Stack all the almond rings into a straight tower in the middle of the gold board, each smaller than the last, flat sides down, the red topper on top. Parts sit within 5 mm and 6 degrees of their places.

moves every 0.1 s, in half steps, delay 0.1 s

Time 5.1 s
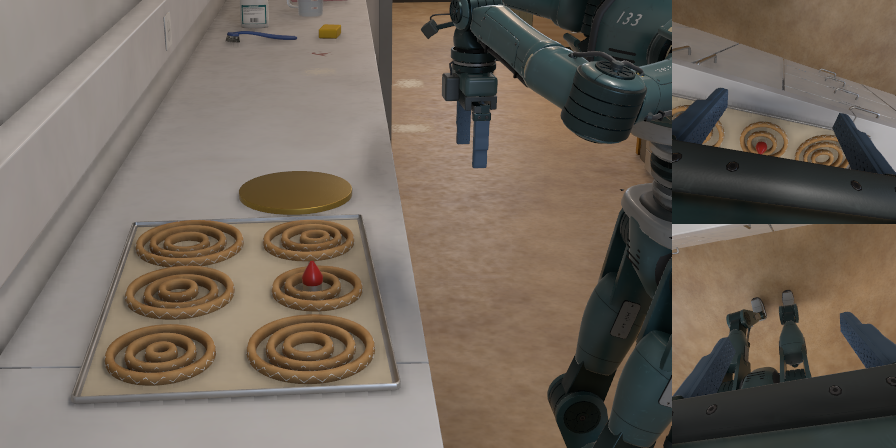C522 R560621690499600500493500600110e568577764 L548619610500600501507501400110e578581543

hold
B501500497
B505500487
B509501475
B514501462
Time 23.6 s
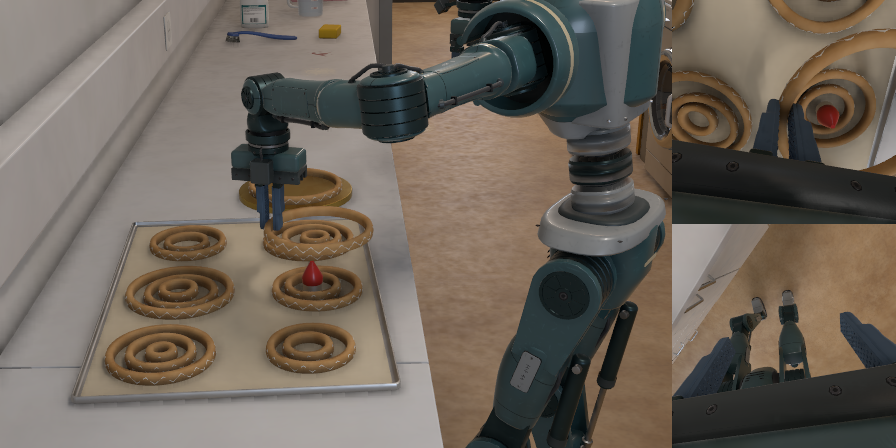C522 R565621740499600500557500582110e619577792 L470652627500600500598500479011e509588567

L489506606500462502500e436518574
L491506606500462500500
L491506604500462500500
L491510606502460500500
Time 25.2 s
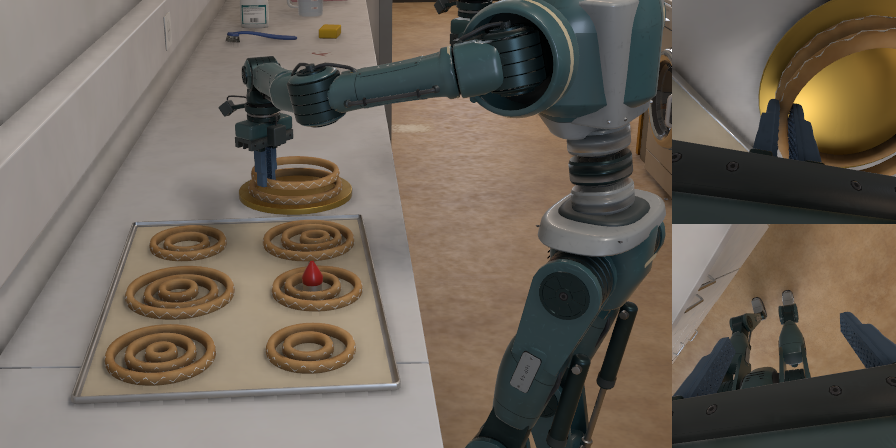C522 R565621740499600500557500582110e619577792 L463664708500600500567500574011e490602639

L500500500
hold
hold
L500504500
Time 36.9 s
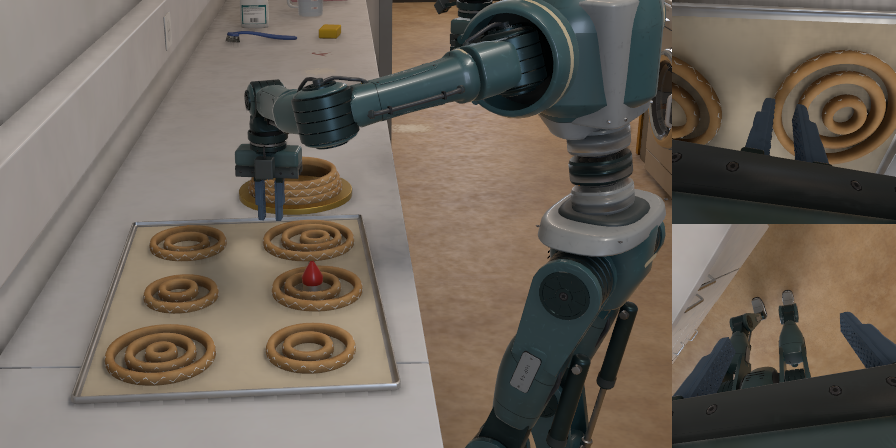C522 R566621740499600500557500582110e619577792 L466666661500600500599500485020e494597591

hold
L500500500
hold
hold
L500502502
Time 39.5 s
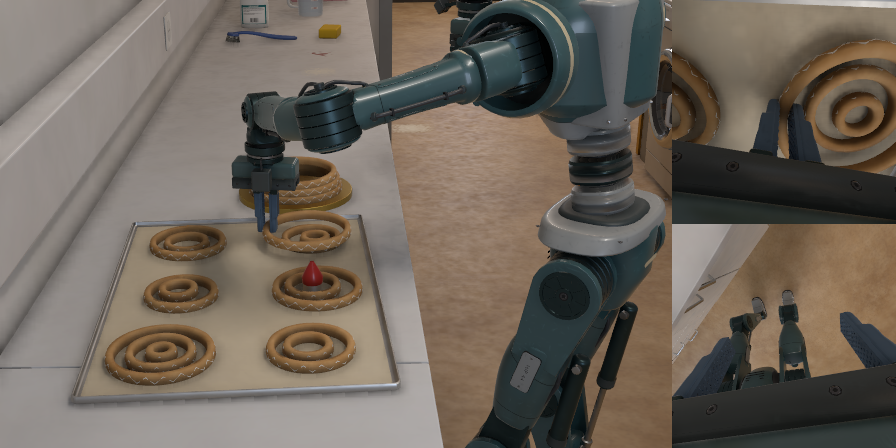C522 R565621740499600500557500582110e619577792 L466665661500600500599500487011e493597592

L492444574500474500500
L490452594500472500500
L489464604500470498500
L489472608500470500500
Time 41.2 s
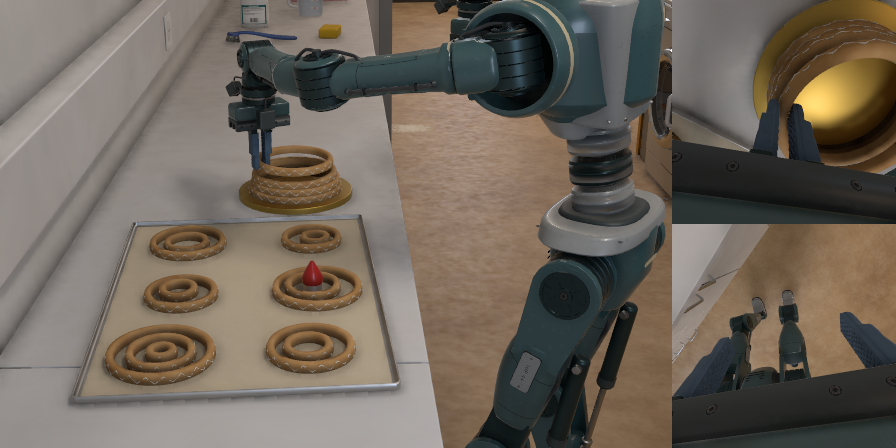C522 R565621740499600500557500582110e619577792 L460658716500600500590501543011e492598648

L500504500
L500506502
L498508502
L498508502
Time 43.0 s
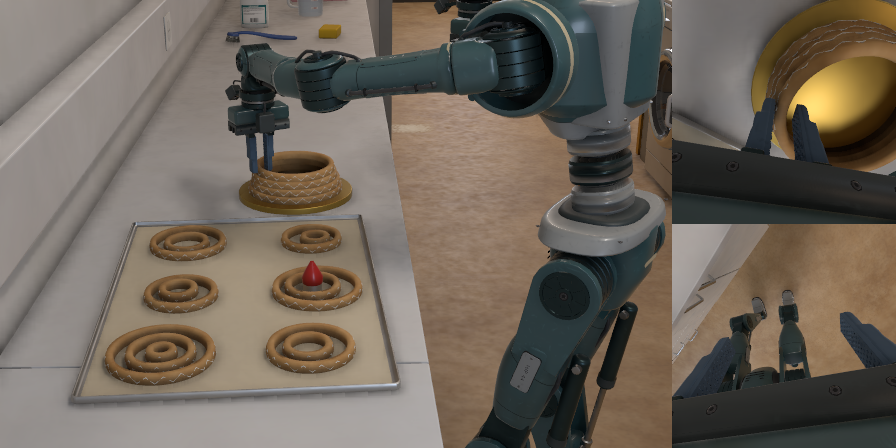C522 R565621740499600500557500582110e619577792 L460657716500600500591500542020e491597647

L496474422500504500500
L494484402
L493494392500504500500
L493498388
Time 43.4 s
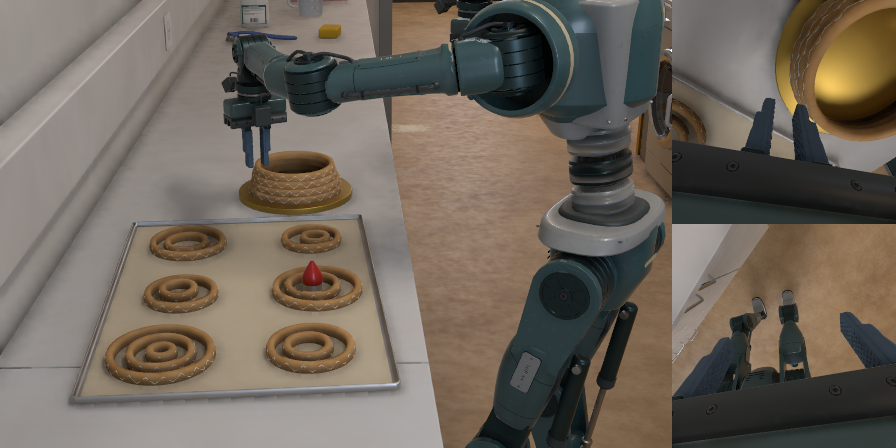C522 R565621740499600500557500582110e619577792 L459652698500600500591500541020e487596625

L495502390500504498500
L495504390500504498500
L495506390498504500500
L495506388498504500500
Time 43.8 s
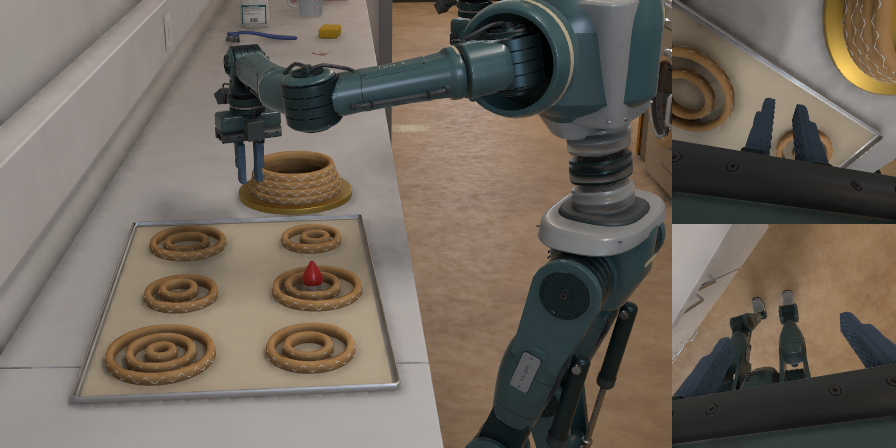C522 R565621740499600500557500582110e619577792 L457653674500600500593500538020e489596603

L493506390500504500500
L493508390500504500500
L495510392500504498500
L495510390500504498500
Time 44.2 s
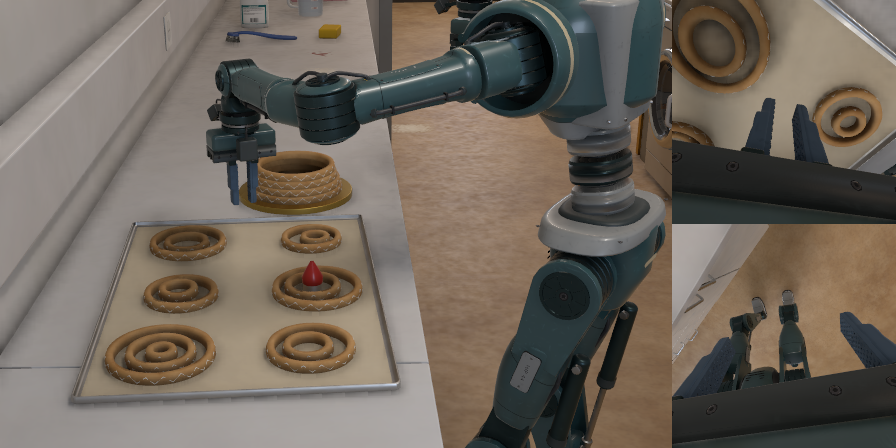C522 R565621740499600500557500582110e619577792 L456654650500600500594500535020e497594584

L495510390498504500500
L493512390498504500500
L495512392500504500500
L493512390500504500500
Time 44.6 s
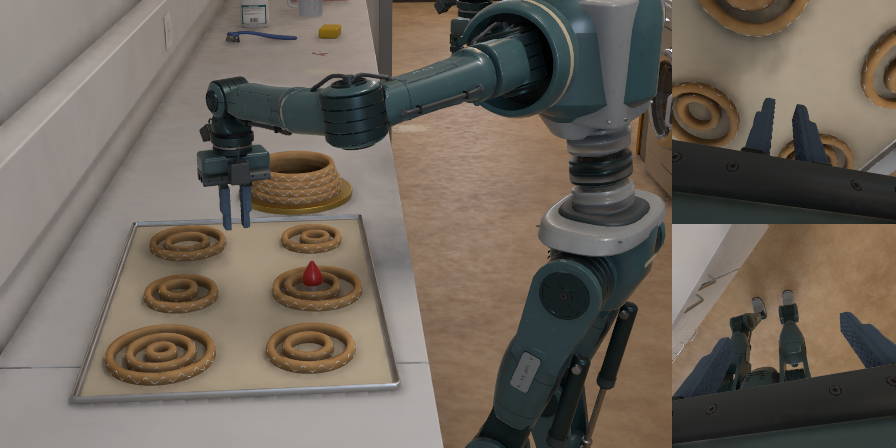C522 R565621740499600500557500582110e619577792 L455657627500600500595500532020e506590570

L495512390500504500500
L495514390500504498500
L495514390500504500500
L495516392500504500500
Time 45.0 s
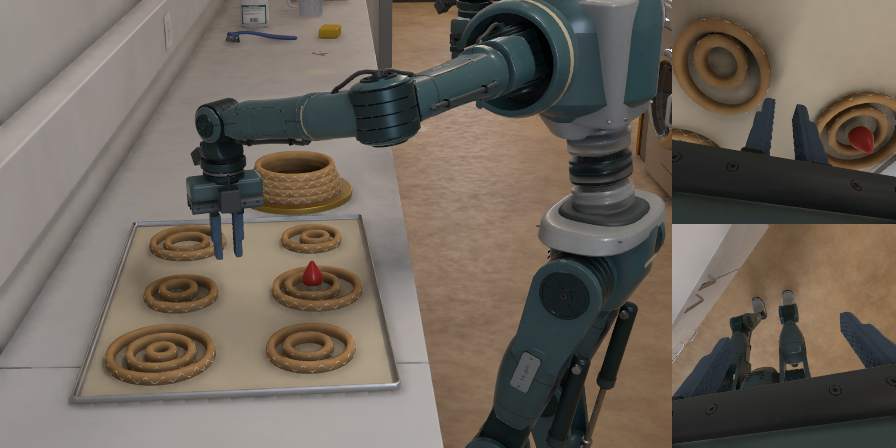C522 R565621740499600500557500582110e619577792 L453659603500600500596500529020e515586562

L495516392
L493518392500504500500
L495520394
L495522392498504500500
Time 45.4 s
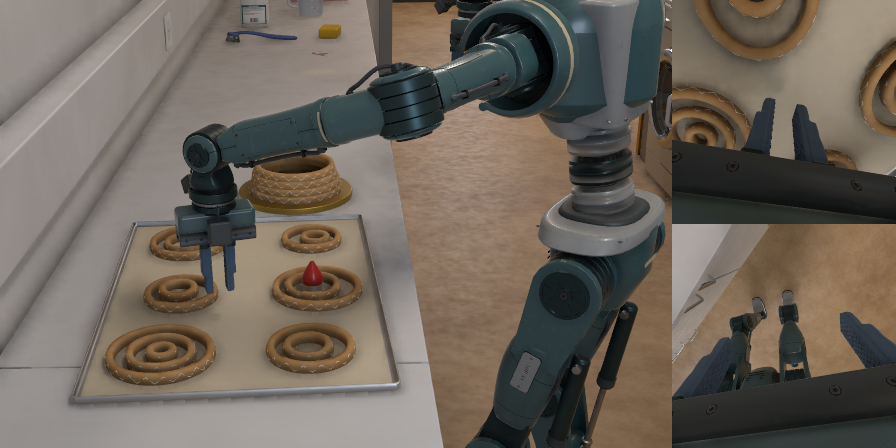C522 R565621740499600500557500582110e619577792 L452663579500600501596500526020e520583558

L494522406498504500500
L496522428500504500500
L497518454
L499508480
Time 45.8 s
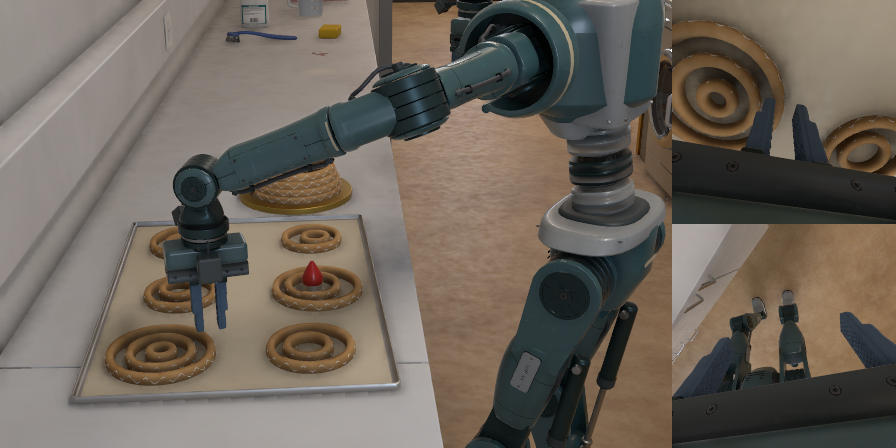C522 R565621740499600500557500582110e619577792 L451668561500600500597500524020e520584558

hold
hold
hold
L500504500
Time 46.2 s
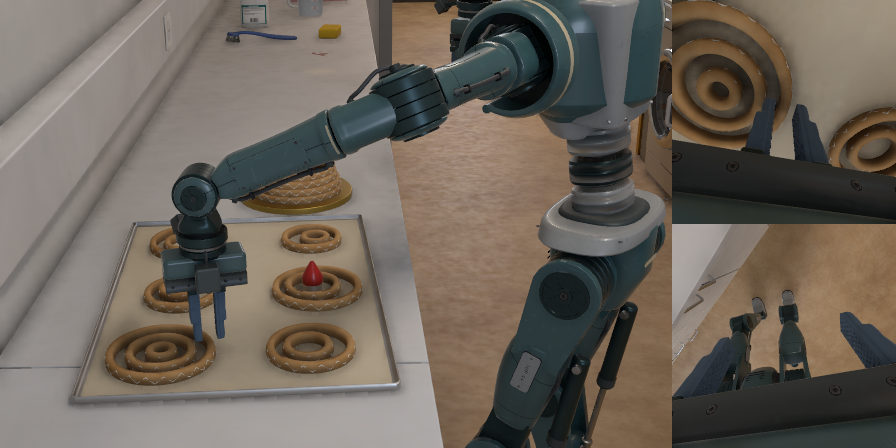C522 R565621740499600500557500582110e619577792 L451668560500600500597500524020e520584558

L502508498
L502510498
L500510500
L498510500
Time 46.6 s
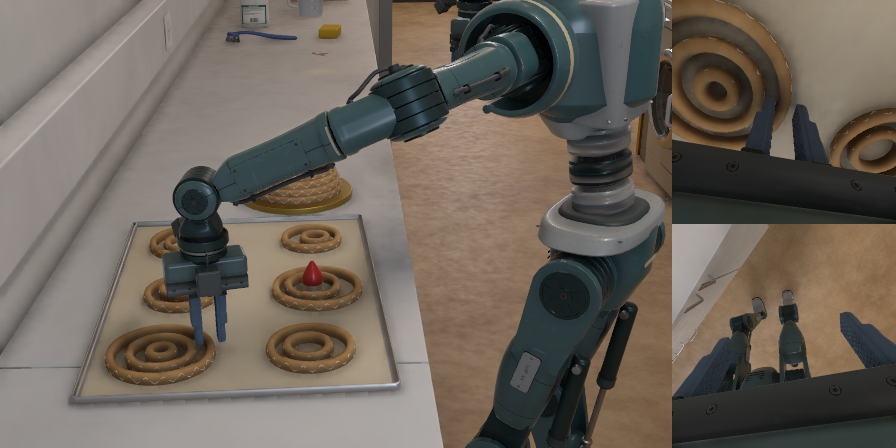C522 R565621740499600500557500582110e619577792 L451670559500600500597500524020e520584558

L500512500
L500512500
L500512502
L500508500
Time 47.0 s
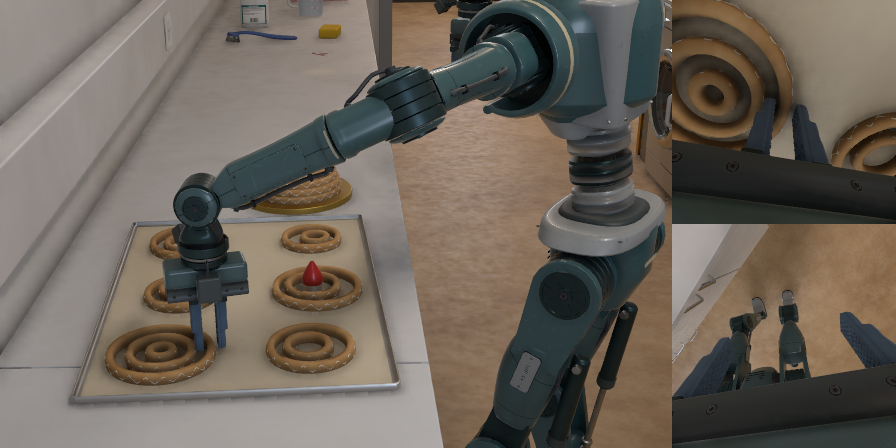C522 R565621740499600500557500582110e619577792 L451672559500600500597500524020e519585559

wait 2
L500500500
hold
L500500500500500500490
hold
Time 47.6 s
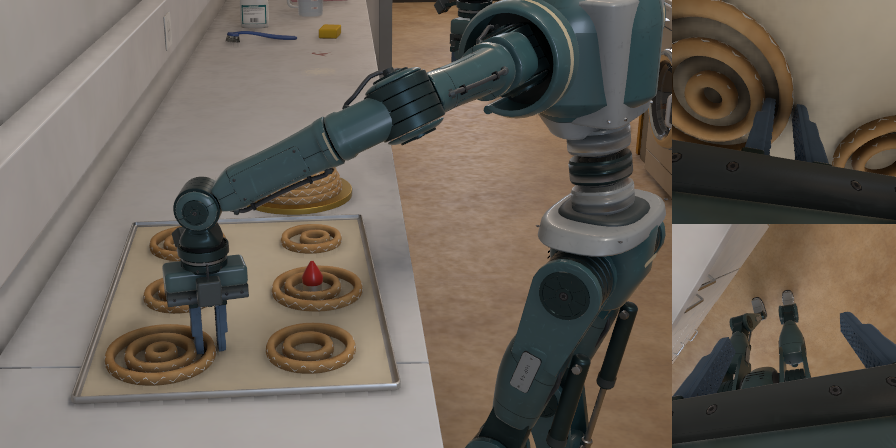C522 R565621740499600500557500582110e619577792 L451673559500600500597500524020e519585559

hold
hold
L500492500500500500497
L500474500
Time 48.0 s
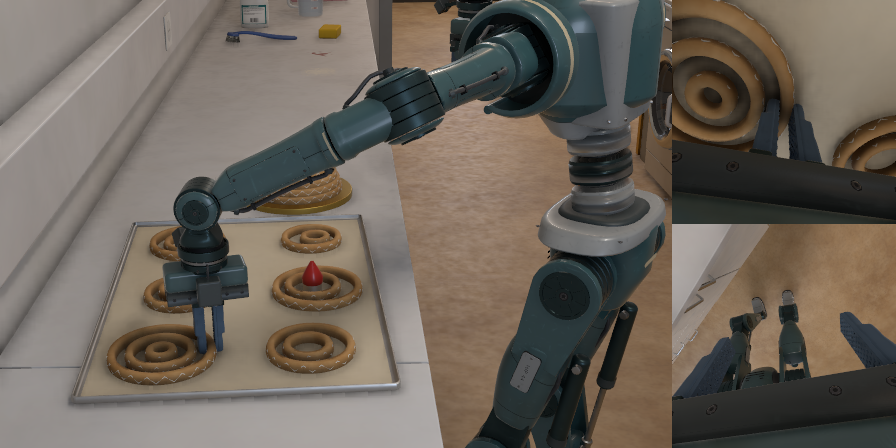C522 R565621740499600500557500582110e619577792 L451673559500600500597500524011e519585559

L502458514500506500500
L509454540500516500500
L514456568500524500500
L516464588500528500500
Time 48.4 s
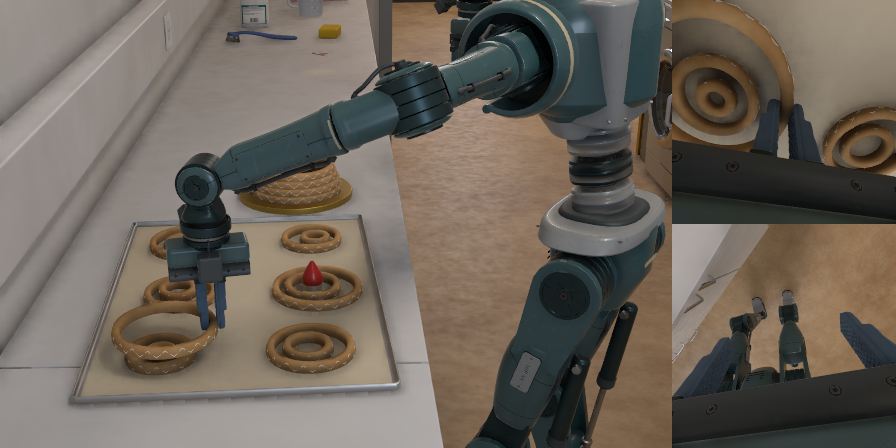C522 R565621740499600500557500582110e619577792 L453664567500600500599500514011e522582557

L517472598500530500500
L519476605500532500500
L519478605500532500500
L519480605500532500500
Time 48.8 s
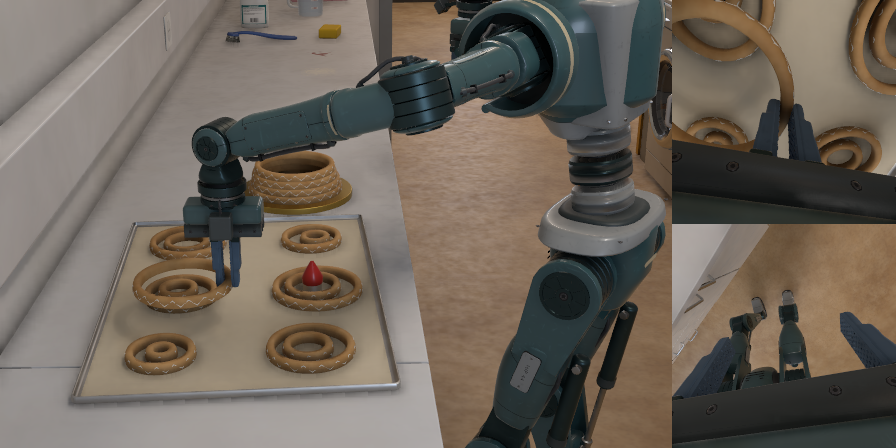C522 R565621740499600500557500582110e619577792 L457658589500600500600500490011e521582557

L521484605500530500500
L521486605502530500500
L519486607502532500500
L519486605500532500500
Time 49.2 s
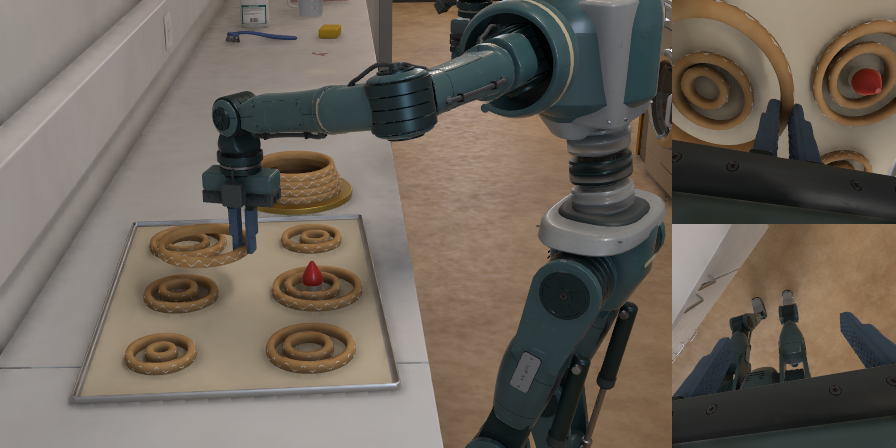C522 R565621740499600500557500582110e619577792 L462655612500600500595500468011e515586561

L521488605500532500500
L519488605500530500500
L519488605500530500500e453522551
L521490605502532500500e453516557
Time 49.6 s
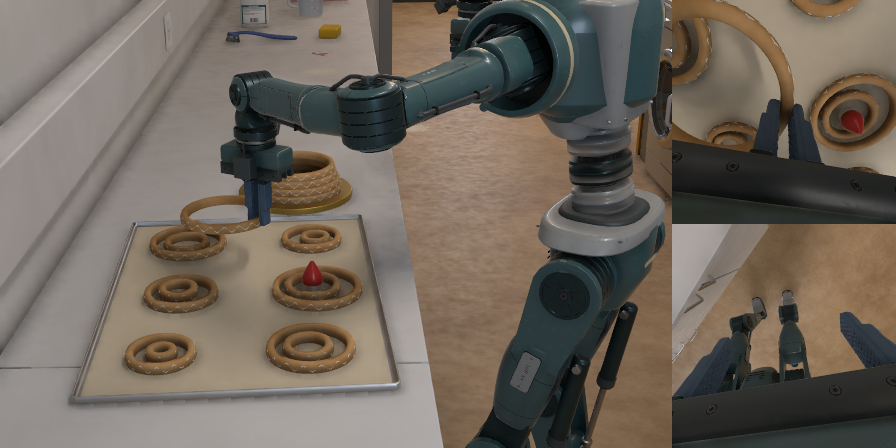C522 R565621740499600500557500582110e619577792 L466652635500600500584500447011e506592571

L519492605502532500500
L521494605500530500500
L519494607500530500500
L519494607502532500500
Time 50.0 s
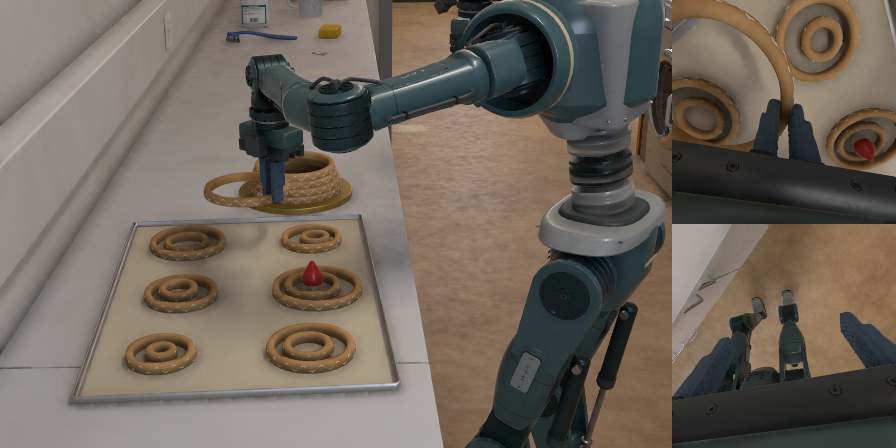C522 R565621740499600500557500582110e619577792 L471651657500600500570500428011e496596587

L521494607502532500500
L521496605500530500500
L521498607500530502500
L519502605500532502500
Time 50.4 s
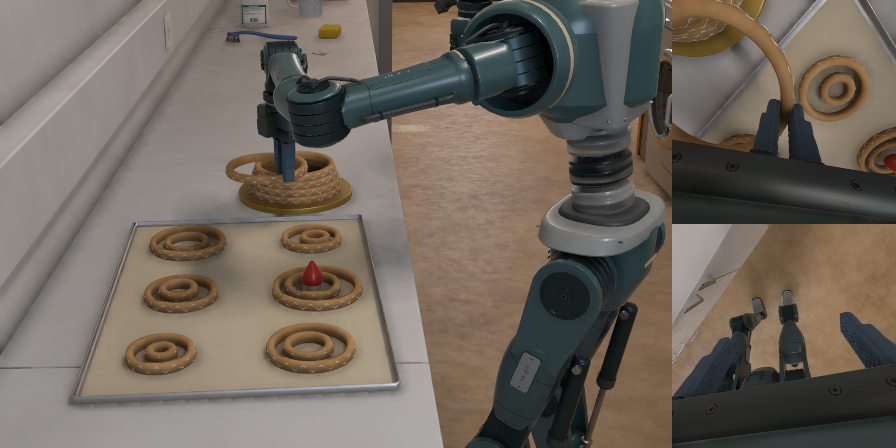C522 R565621740499600500557500582110e619577792 L475650680500600500551500414011e489599607

L521506605502532500500
L521508605502532500500
L518516588500528500500
L512522566500522500500
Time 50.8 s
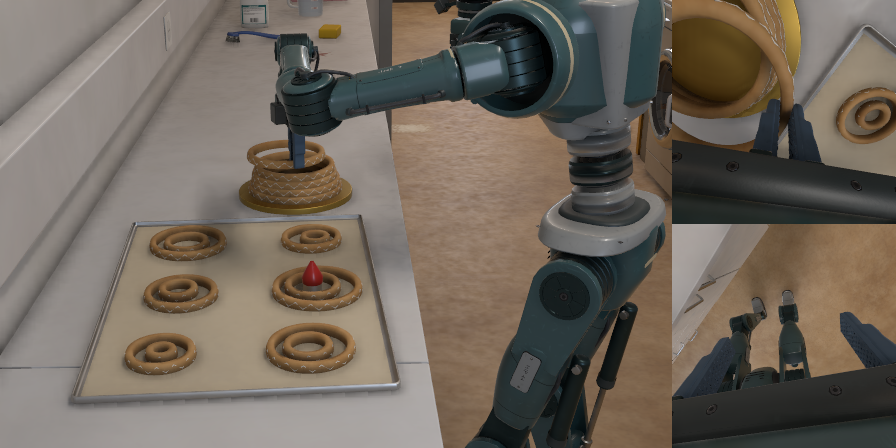C522 R565621740499600500557500582110e619577792 L480652702500600499530499405011e488601627

L507520540502514500500
hold
L500502502
hold
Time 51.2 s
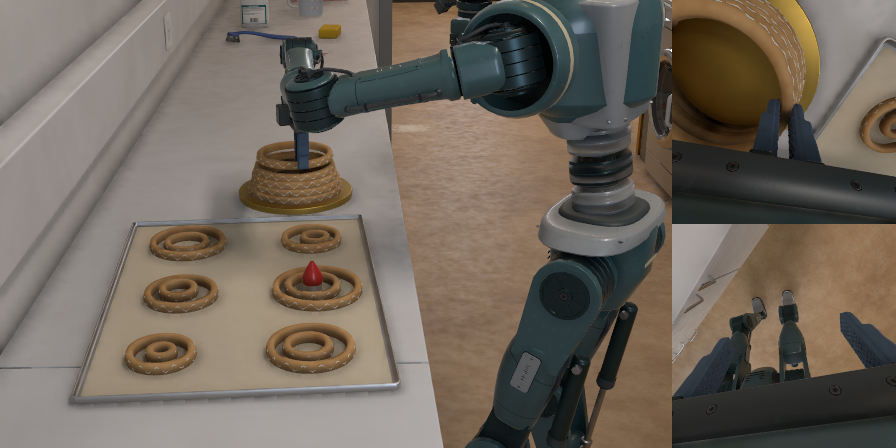C522 R565621740499600500557500582110e619577792 L481655707500600500524500403011e489602632

hold
L500502500
L500506498
L500510498
L500512498
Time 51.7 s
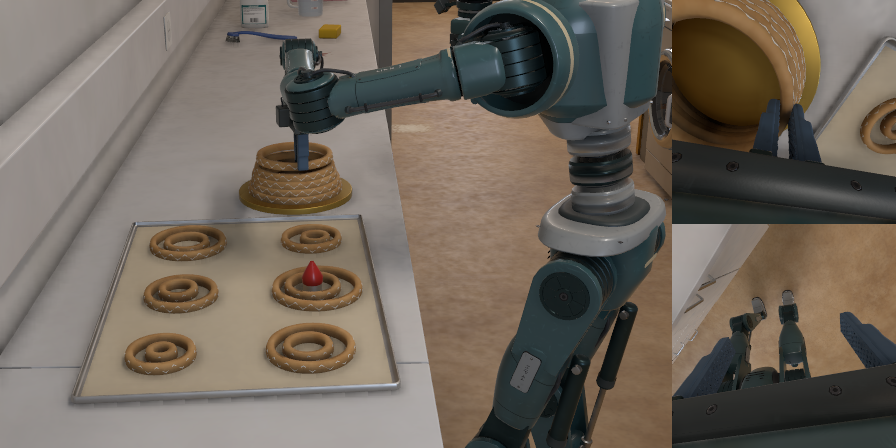C522 R565621740499600500557500582110e619577792 L481656707500600500524500403011e489603632

L500508500
hold
hold
L500500500500500500509
hold
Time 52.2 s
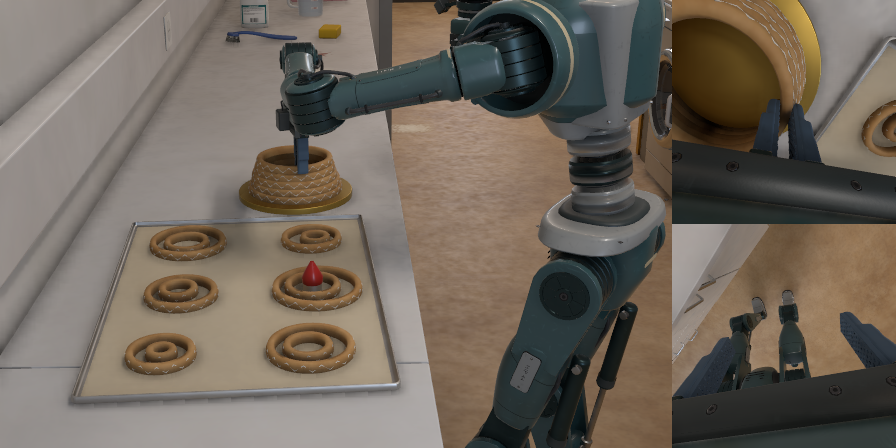C522 R565621740499600500557500582110e619577792 L481657707500600500524500403011e489603632

hold
hold
L500498500
L500484500
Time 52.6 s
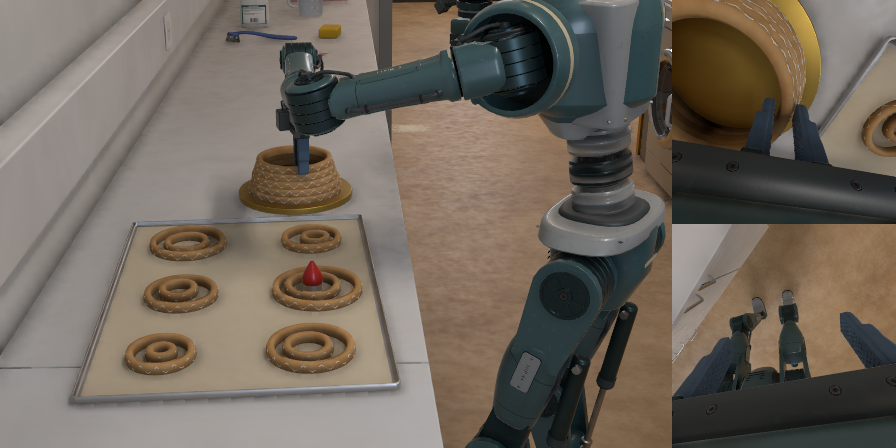C522 R565621740499600500557500582110e619577792 L481657707500600500524500403020e489603632

L500470496
L503464470
L506466440
L508468414
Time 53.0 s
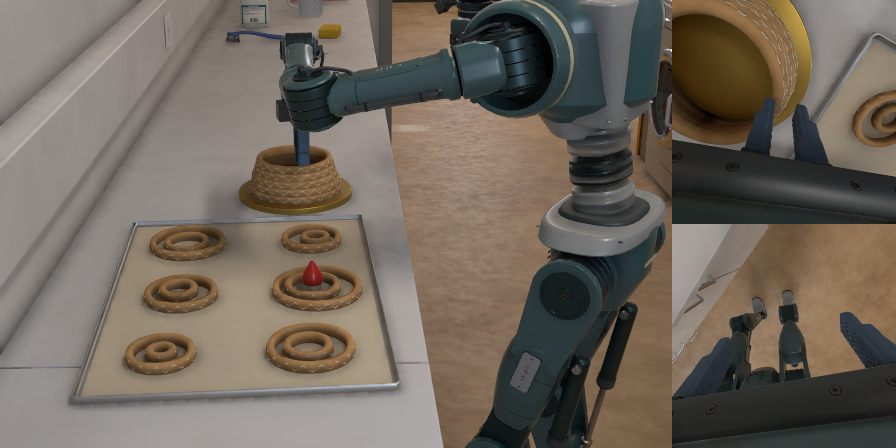C522 R565621740499600500557500582110e619577792 L481650700500600500524500403020e488600625

L511474400
L511480394
L511482396
L511486394
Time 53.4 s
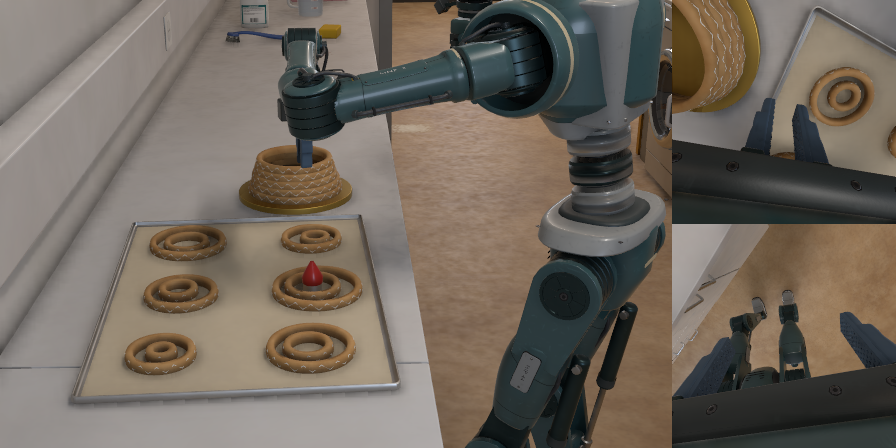C522 R565621740499600500557500582110e619577792 L483645679500600501524501403020e490598604

L513488394
L511490392
L511492394
L511496394498500500500
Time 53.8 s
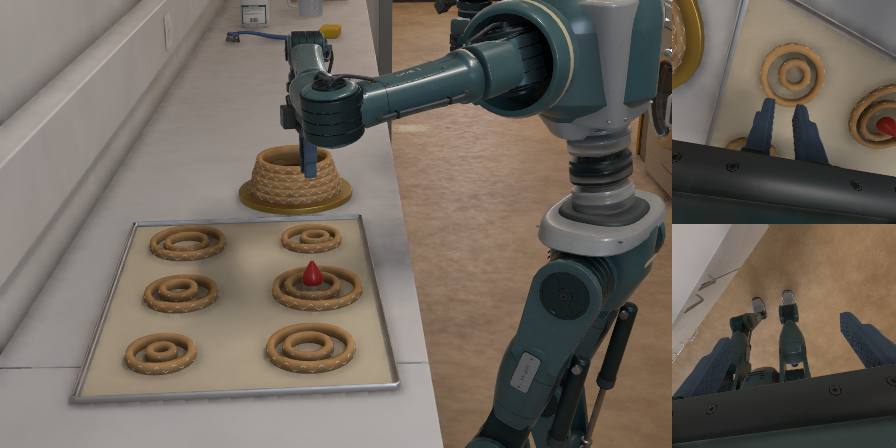C522 R565621740499600500557500582110e619577792 L485643656500600501524501403020e498593581

L513498394
L513502392
L511504392
L511508396
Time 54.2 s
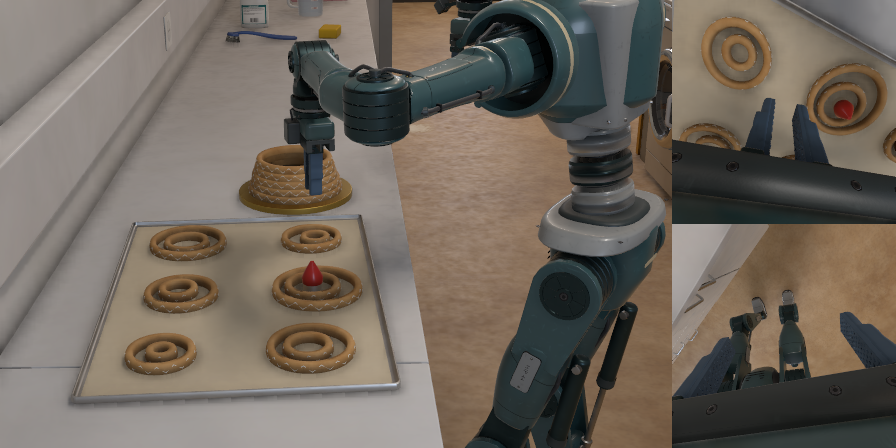C522 R565621740499600500557500582110e619577792 L488643633500600500524500403020e514586562

L511514396
L511522396
L511528396e587468460
L510538402e575474472
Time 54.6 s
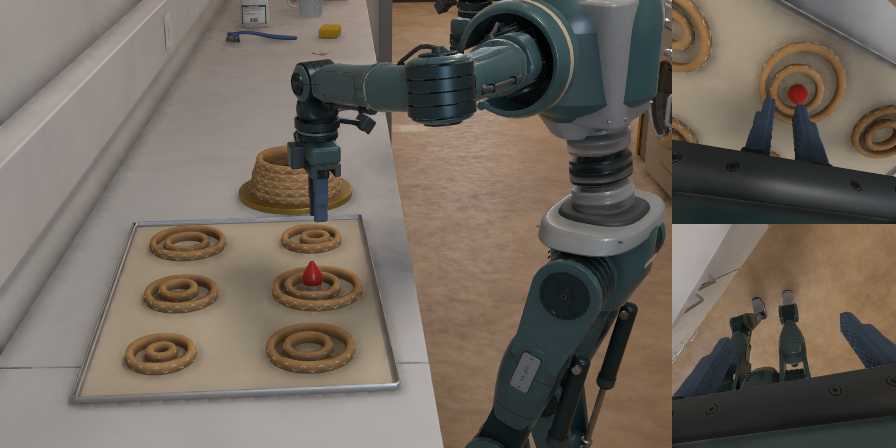C522 R565621740499600500557500582110e619577792 L490647610500600500524500403020e534577551

L508548410
L508566422
L506576438
L505572462
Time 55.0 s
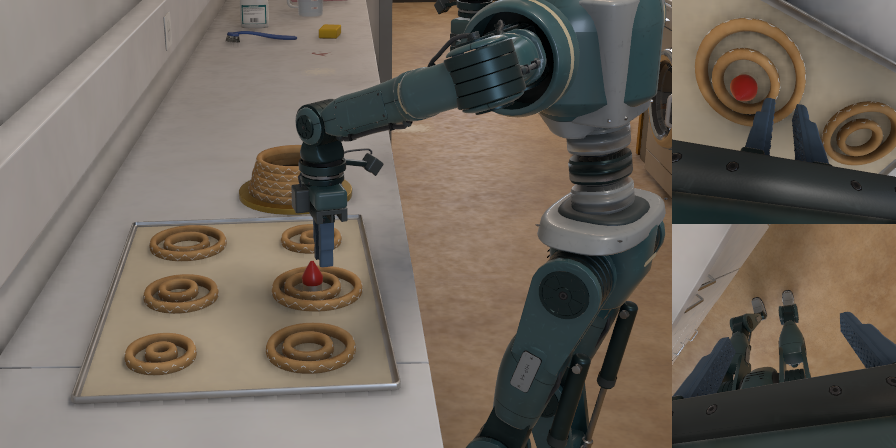C522 R566621740499600500557500582110e619577792 L492660593500600500524500403020e542572548

L502558482
L500532496
L500510500
hold
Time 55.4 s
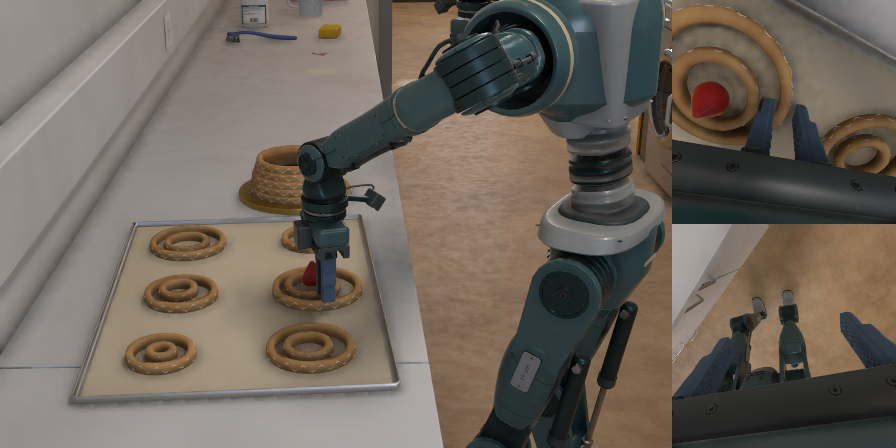C522 R565621740499600500557500582110e619577792 L492668591500600500524500403020e540573549

hold
L500502500
L500504502
L502508502500500498500
L502510500
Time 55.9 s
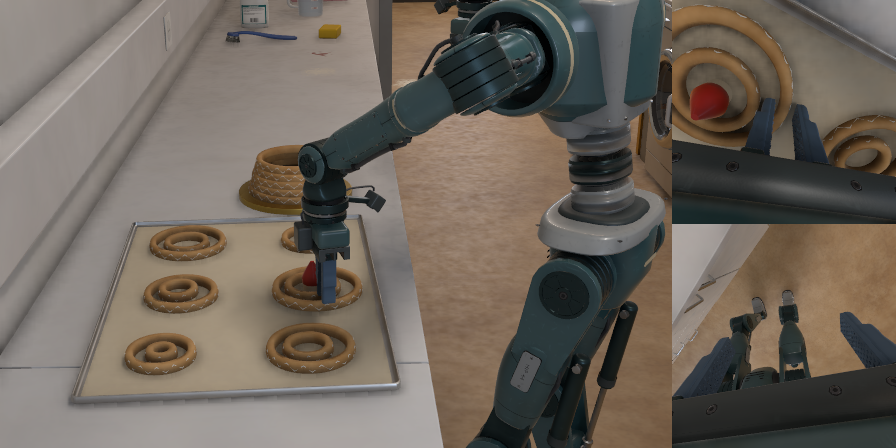C522 R565621740499600500557500582110e619577792 L492669591500600500524500403020e539573549

L500512500
L500512500
L500512500
L500510500
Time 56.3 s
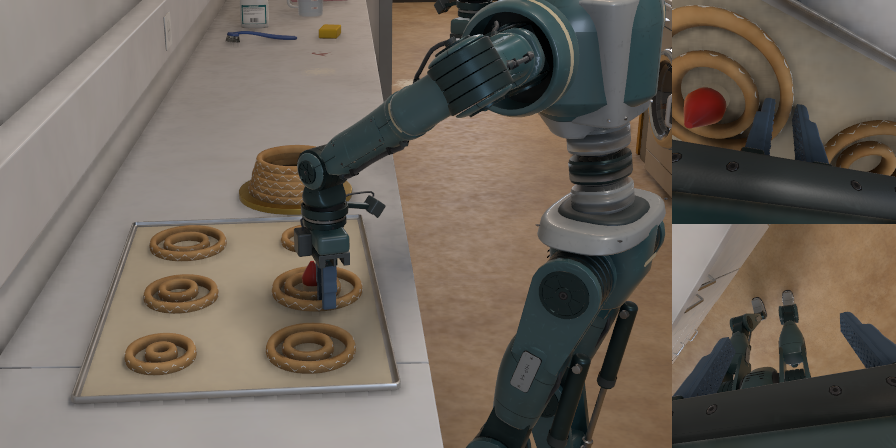C522 R565621740499600500557500582110e619577792 L492672591500600500524500403020e538574550

L500508500
hold
hold
hold
L500500500500500500489
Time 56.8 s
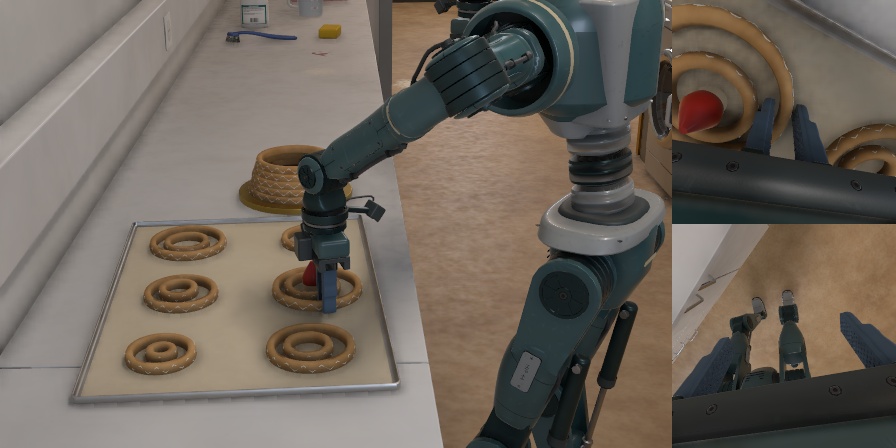C522 R565621740499600500557500582110e619577792 L492673591500600500524500403020e537574550

hold
hold
hold
L500490500
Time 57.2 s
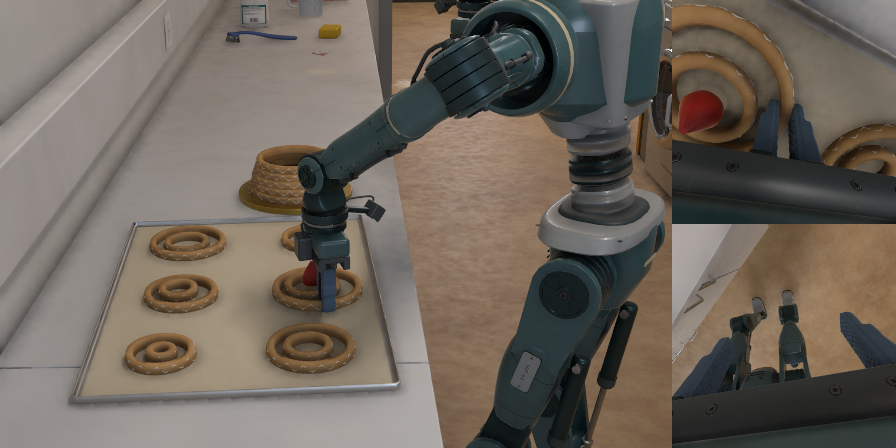C522 R565621740499600500557500582110e619577792 L492673591500600500524500403011e537574550

L500474500e520498493
L500452500
L500432500
L500424512
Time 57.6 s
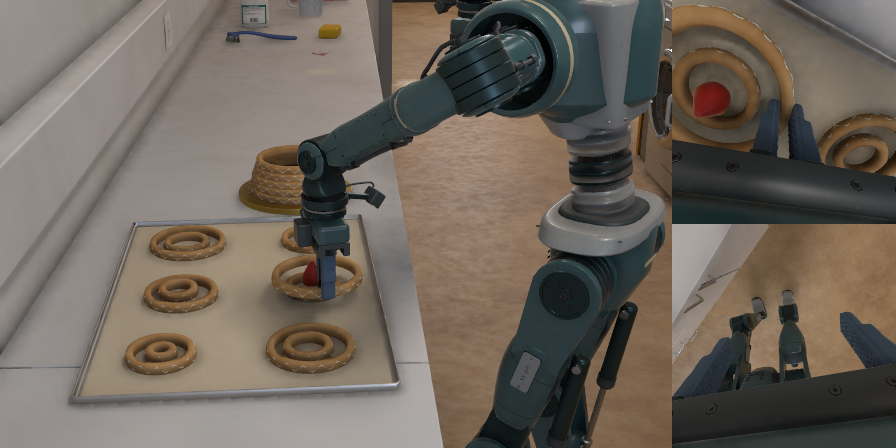C522 R565621740499600500557500582110e619577792 L492663591500600500524500403011e542572548

L497430534500498500500
L494442562500496500500
L492456588500496500500
L491468602500494500500
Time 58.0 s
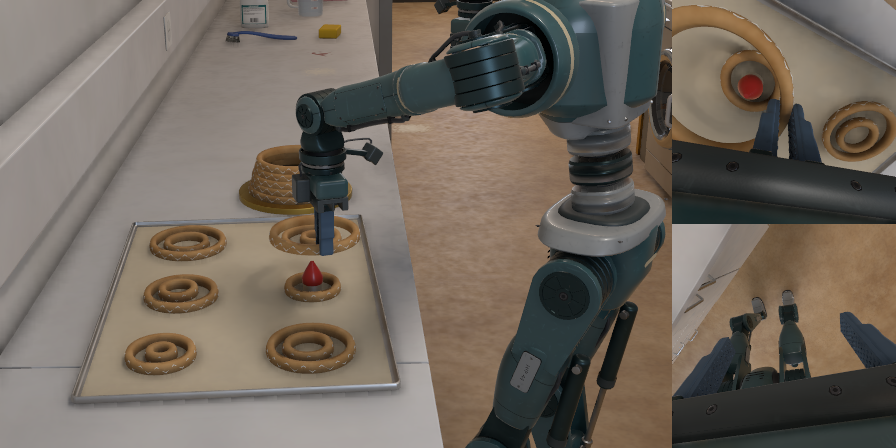C522 R566621740499600500557500582110e619577792 L491651603500600500526500404011e539574549

L491478608
L491484608502496500500
L489488610502494500500
L489490610500494502500
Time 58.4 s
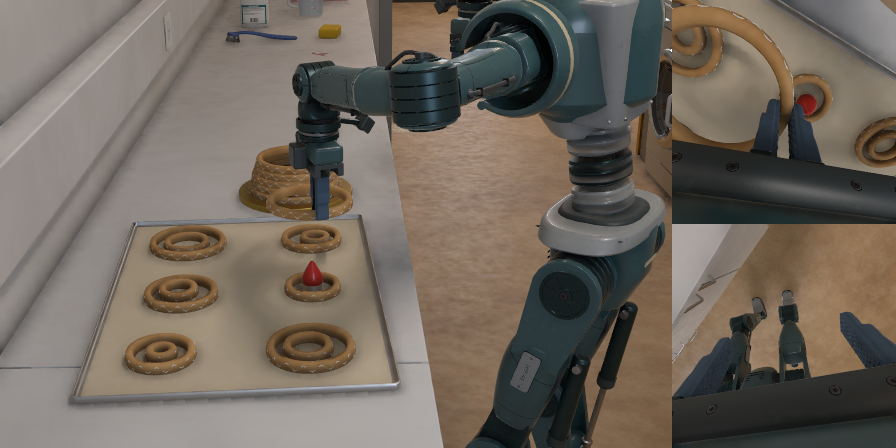C522 R565621740499600500557500582110e619577792 L490647626501600500530500405011e520583558

L491494612500494502500
L491496610
L489496612502496500500e424534596
L491498612502494500500e431524602
